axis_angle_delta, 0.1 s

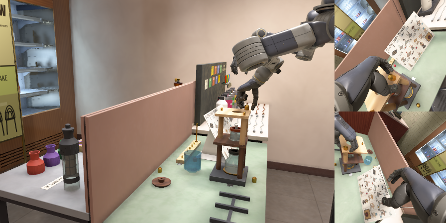R 417 -298 474, 0 0 -100, 76 65 0, 51, tips 16 13 125, 24 79 125, 7 80 125, -10 40 66, -22 39 59. L 349 -3 332, 0 0 -100, -88 48 0, 39, tips 15 -19 124, 23 -73 125, 6 -73 125, -10 -40 66, -22 -39 59. Base. Camera 263 1254 559, 35 -91 -21, -93 -36 1

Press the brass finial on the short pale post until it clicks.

right position: 0.0 0.0 0.0; thumb: 0.0 0.0 0.0; index: 0.0 0.0 0.0; ring: 0.0 0.0 0.0; little: 0.1 0.0 -0.1
left position: 0.0 0.0 0.0; gripper: 2.0; thumb: 0.0 -1.0 0.0; index: 0.0 1.1 0.0; middle: 0.0 1.2 0.0; ring: 0.0 0.0 0.0; little: 0.1 0.0 0.0
base: 0.0 0.0 0.0
